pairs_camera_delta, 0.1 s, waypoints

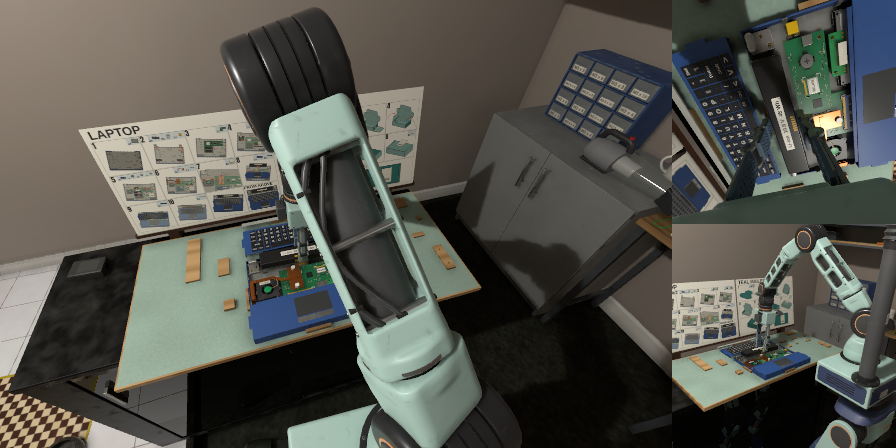R -94 63 803, -5 70 71, 28 69 -67, 41. Base. Camera 686, 0 -69 -72

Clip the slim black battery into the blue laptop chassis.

position x=+2 y=+1 z=+2 rotation rx=+0.1 ry=+0.2 rz=-0.3 grip=-9 | base forward=+1 left=+0 turn_left=+0.0
